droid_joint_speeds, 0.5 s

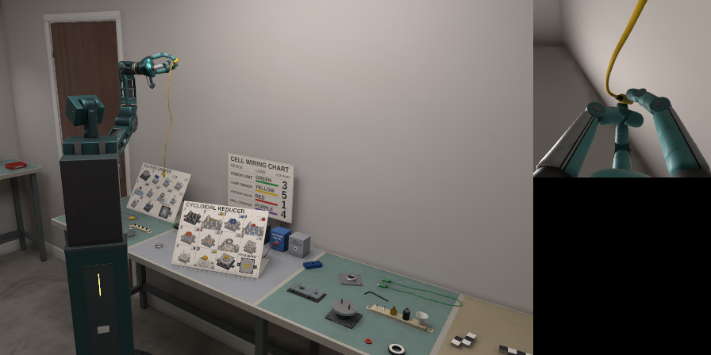R joints 28 117 64 -111 -88 -72, 251 -363 1764, -19 -96 23, 96 -13 23, 16, tips 0 22 125, 14 8 156, -10 6 154. Torso joints 647. Base. Camera -1848 -171 1805, 92 -29 -28, -30 -95 3

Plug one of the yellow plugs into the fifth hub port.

[0.00, 0.00, 0.01, 0.00, 0.00, -0.01, 0.99, 0.000, 0.000, 0.000, 0.000, 0.000, 0.000, 0.000, 0.000, 0.000, 0.000, 0.171, -0.011, -0.266]
